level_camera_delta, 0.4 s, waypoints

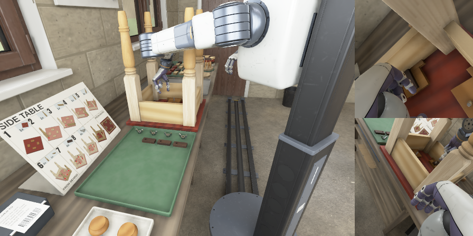R 356 319 1180, 0 99 -14, -93 -5 -37, 60, tips 15 9 124, 21 84 125, 4 85 126, -13 85 122, -28 87 109. L -98 397 1099, 27 95 -18, 94 -30 -17, 23, tips 15 -20 124, 15 -74 125, 6 -43 74, -10 -40 66, -22 -39 59. Base. Camera 1284, -2 47 88, 100 3 0

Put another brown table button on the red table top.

R500500500500500500501t500500500i500500500m500500500r500501500l500500500 L562430470502543470501t500500500m500500499r500500500l501500499
